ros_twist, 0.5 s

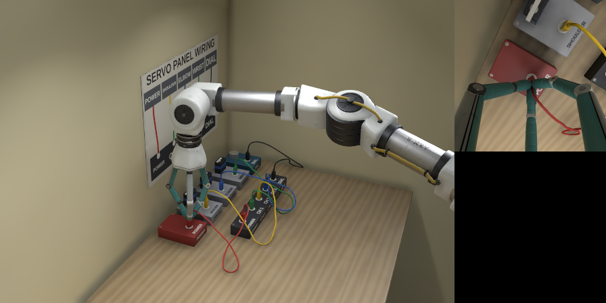R 783 -394 828, 3 -1 -100, -98 19 -3, 1, tips 0 -5 199, 7 6 200, -5 5 199. Base. Camera 445 691 1587, 19 -87 -46, -98 -22 1

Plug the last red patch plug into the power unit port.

twist: {linear: {x: 0.000, y: 0.001, z: 0.001}, angular: {x: 0.00, y: 0.00, z: 0.00}}
gripper: {position: 0.014}
thumb: {thumb_x: 0.000, thumb_y: -0.035, thumb_z: 0.005}
index: {index_x: 0.020, index_y: 0.016, index_z: 0.003}
middle: {middle_x: -0.028, middle_y: 0.017, middle_z: 0.003}
cmd_vel: {linear: {x: 0.000, y: 0.000}, angular: {z: 0.000}}
